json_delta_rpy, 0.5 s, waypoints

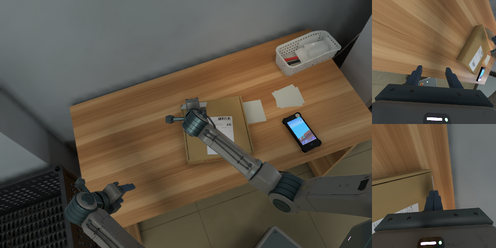R 760 -233 870, 53 -46 -71, 53 -48 70, 0. L 709 174 886, 2 -53 -85, -16 -84 52, 60. Camera 312 163 1904, 36 -28 -89, -74 -67 -9

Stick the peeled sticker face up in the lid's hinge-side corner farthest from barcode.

{"right": {"position": {"x": 1.9, "y": -2.4, "z": -9.8}, "rotation": {"roll": -0.5, "pitch": -0.1, "yaw": 0.2}}, "left": {"position": {"x": 0.0, "y": -0.1, "z": 0.1}, "rotation": {"roll": 0.1, "pitch": 0.0, "yaw": 0.0}}}
